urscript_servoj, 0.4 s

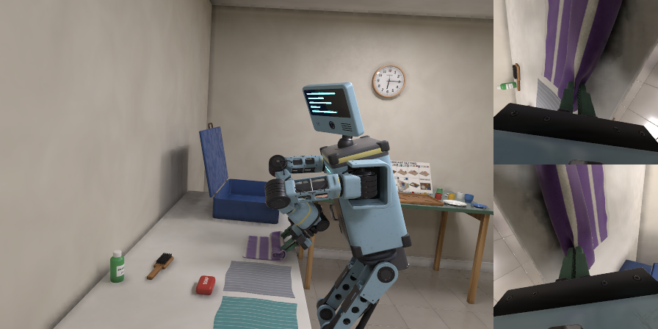R joints 108 0 -144 136 -156 98 65, 318 -93 38, 71 1 -71, 71 1 71, 3. L joints 102 5 -137 134 23 -102 58, 318 83 37, 71 2 -71, -71 -2 -71, 9. Torso joints 462. Base. Camera 386 1621 662, 8 -98 -16, -99 -9 6
servoj([1.8901, -0.0029, -2.5082, 2.3783, -2.7253, 1.7022, 1.1321]) # right
rq_move(247) # right
servoj([1.7784, 0.0805, -2.3924, 2.3419, 0.4023, -1.7838, 1.0040]) # left
rq_move(233) # left
set_torso([0.462])
set_base([0.000, 0.000, 0.0000])

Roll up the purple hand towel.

servoj([1.9899, 0.0962, -2.4299, 2.3874, -2.5924, 1.4691, 1.0093]) # right
rq_move(255) # right
servoj([1.8570, 0.1831, -2.3015, 2.3585, 0.5466, -1.5834, 0.8903]) # left
rq_move(244) # left
